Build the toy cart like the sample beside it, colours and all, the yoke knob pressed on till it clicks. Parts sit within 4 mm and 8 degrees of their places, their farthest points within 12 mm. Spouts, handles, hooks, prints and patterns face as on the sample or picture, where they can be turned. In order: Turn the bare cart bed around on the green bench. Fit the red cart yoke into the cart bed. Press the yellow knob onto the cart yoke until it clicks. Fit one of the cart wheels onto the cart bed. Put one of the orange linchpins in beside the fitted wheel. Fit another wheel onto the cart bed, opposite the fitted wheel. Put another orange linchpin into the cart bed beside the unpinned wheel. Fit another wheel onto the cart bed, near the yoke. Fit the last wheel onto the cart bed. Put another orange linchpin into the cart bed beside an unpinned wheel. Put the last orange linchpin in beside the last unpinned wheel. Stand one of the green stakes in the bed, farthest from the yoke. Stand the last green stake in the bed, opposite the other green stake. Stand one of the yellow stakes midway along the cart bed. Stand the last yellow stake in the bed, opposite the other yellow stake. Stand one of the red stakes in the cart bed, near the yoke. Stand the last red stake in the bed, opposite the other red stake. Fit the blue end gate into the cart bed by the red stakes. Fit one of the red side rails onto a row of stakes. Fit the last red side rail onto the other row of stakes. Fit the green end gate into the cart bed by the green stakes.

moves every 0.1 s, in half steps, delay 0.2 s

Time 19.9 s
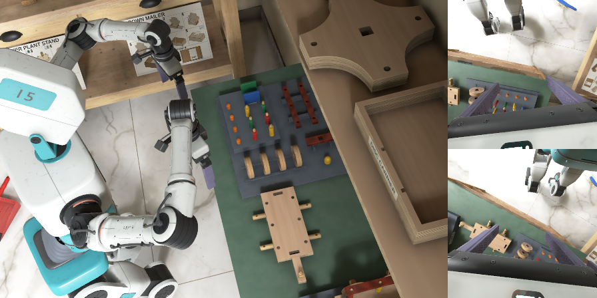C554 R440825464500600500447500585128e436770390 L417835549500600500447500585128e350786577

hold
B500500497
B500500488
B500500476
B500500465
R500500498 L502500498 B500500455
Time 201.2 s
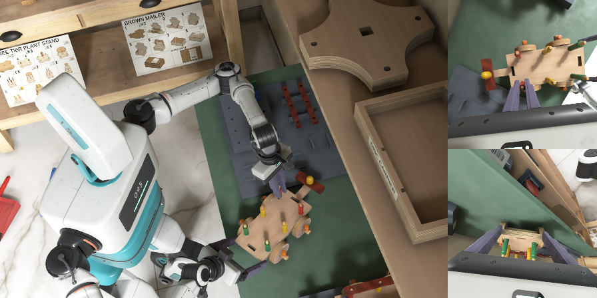C554 R470883424549570552427500568110e405813325 L497870466511599488432499427015e463816544

L500510500
L500512500
L500514500
L498516500
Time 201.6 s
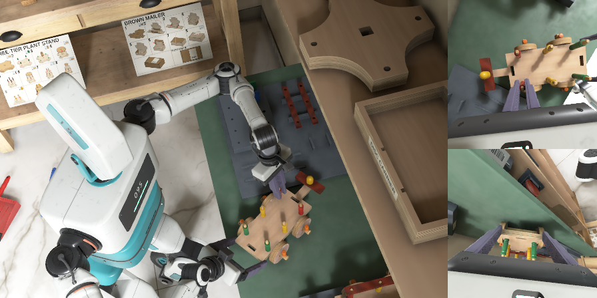C554 R470883424549570552427500568110e405813325 L497872467511599488432499427015e463817544

L498518500
L498520500
hold
L500514500
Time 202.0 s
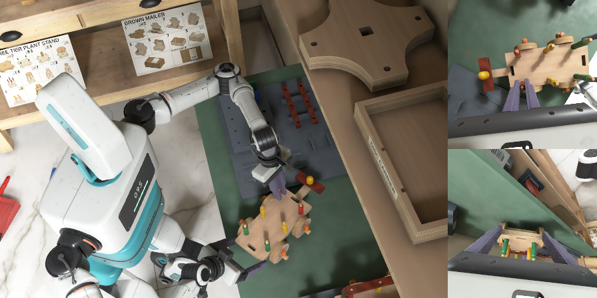C554 R470883424549570552427500568110e405813325 L497874467512599488432499427015e463818544

hold
hold
L500508500500500502511
L500502500
L498500500
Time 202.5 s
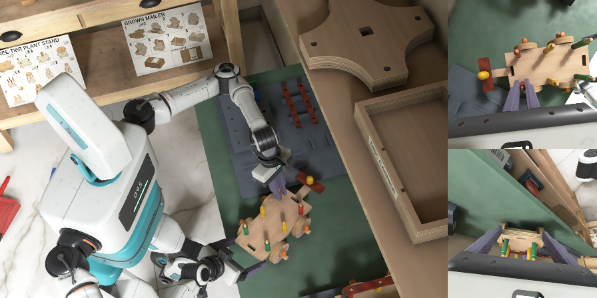C554 R470883424549570552427500568110e405813325 L497874467512599488432499427015e463818544

L498498500
L500482500
L502464500500500500504
L500454500
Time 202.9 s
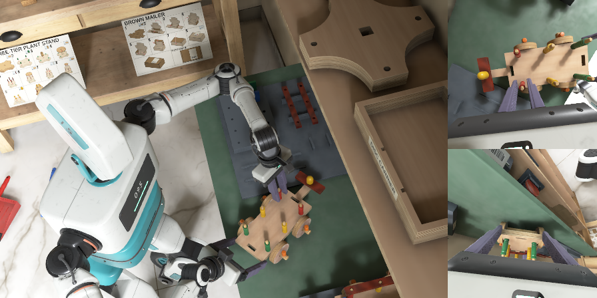C554 R470883424549570552427500568110e405813325 L497874466511599488432498427026e463818544

L500452504
L497464520500498500500
L494478542500494500500e480484531
L489488570500484500500e461486556
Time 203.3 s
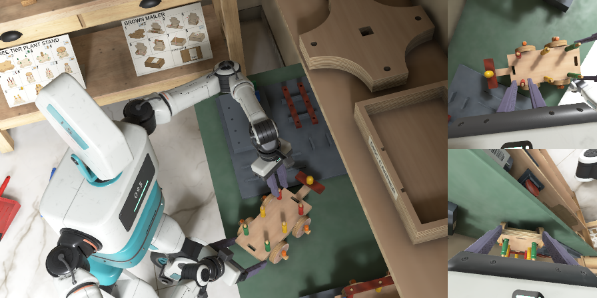C554 R470883424549570552427500568110e405813325 L497865467511599488432499427030e464815544

L485494593500474500500e447486567
L485498603502470500500
L485498607502470500500
L483500609500472500500
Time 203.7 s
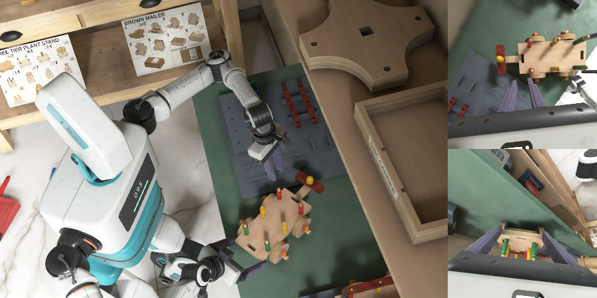C554 R470883424549570552427500568110e405813325 L495861482513599489441499419030e455811555

L483502609500474500500
L483502607502476500500
L483502607502476500500
L483502609502474502500
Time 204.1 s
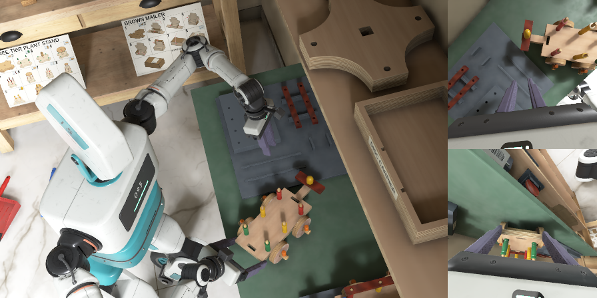C554 R470883424549570552427500568110e405813325 L491861506515599492460499408030e437809570

L483502607502474500500
L483502607502476500500
L483502609500476500500
L483502609500474500500e433488509
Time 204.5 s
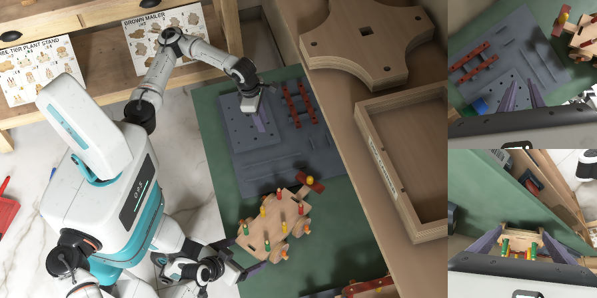C554 R470883424549570552427500568110e405813325 L487862530516599496479500402030e417805578

L483504609502472500500e442492505
L485508607502468500500e448494503
L485512605502466500500e460492500
L486520589502474500500e470492499
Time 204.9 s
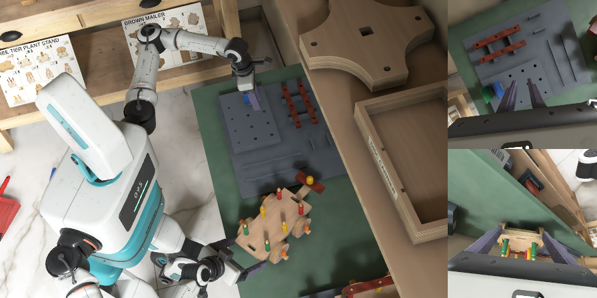C554 R470883424549570552427500568110e405813325 L483862555517599499499499400030e402802581

L489526568502486500500e480496499
L494526538502492500500e490498500
L497524514e498500500
L500518502e500502500
